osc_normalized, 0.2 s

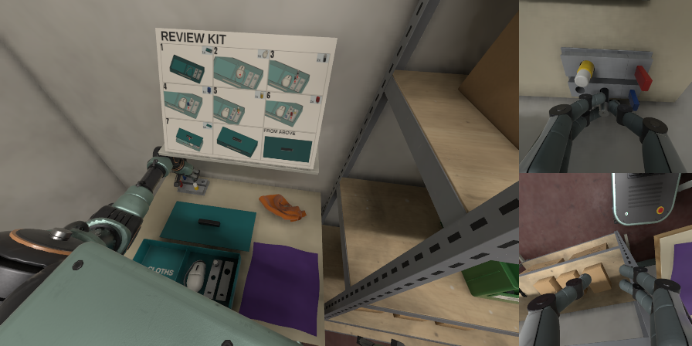R 221 -259 879, 18 -5 -98, 4 100 -4, 39, tips 0 -29 146, 12 27 147, -12 27 147. L 561 544 861, 36 8 -93, -21 98 0, 5, tips 0 12 145, 12 -8 147, -12 -11 147. Base. Head 22 50. Camera 124 30 1596, 60 24 -77, 37 -93 0

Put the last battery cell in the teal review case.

[0.000, 0.000, 0.000, 0.000, 0.000, 0.000, 0.38, 0.000, 0.000, 0.000, 0.000, 0.000, 0.000, 0.000, 0.000, 0.000, -0.041, -0.030, 0.156, 0.025, -0.132, -0.014, 0.99, 0.000, 0.000, 0.000, 0.000, 0.000, 0.000, 0.000, 0.007, -0.004, 0.000, 0.000, 0.000, 0.000, 0.000]
